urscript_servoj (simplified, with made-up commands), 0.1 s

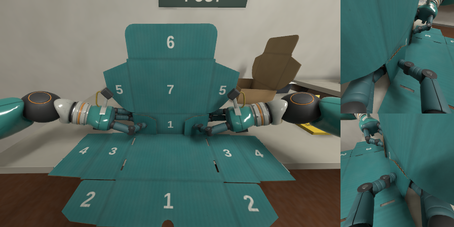R joints 34 46 -37 92 108 -40 25, 497 -88 846, 29 87 -41, 95 -32 0, 6, tips 0 -10 142, 12 13 144, -12 14 144. L joints 33 43 -31 90 104 -45 25, 502 89 846, 29 -87 -41, -95 -31 0, 3, tips 0 8 141, 12 -11 144, -12 -12 144. Torso joints 480. Base. Head 0 30. Camera 199 0 1060, 87 0 -50, 0 -100 0
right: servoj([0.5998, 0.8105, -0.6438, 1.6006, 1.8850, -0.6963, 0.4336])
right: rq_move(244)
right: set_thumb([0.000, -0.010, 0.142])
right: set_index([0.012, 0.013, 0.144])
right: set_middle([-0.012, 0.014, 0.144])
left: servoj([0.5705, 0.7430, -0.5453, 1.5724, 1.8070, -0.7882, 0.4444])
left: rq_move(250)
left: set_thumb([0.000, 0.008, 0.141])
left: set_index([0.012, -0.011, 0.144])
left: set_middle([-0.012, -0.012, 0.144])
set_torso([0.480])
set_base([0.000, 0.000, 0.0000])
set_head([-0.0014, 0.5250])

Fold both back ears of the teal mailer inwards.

right: servoj([0.6103, 0.8053, -0.6459, 1.5865, 1.8804, -0.6958, 0.4378])
right: rq_move(255)
right: set_thumb([0.000, -0.004, 0.140])
right: set_index([0.012, 0.006, 0.142])
right: set_middle([-0.012, 0.005, 0.141])
left: servoj([0.5666, 0.7457, -0.5445, 1.5769, 1.7974, -0.7732, 0.4589])
left: rq_move(255)
left: set_thumb([0.000, -0.009, 0.133])
left: set_index([0.012, 0.007, 0.136])
left: set_middle([-0.012, 0.005, 0.136])
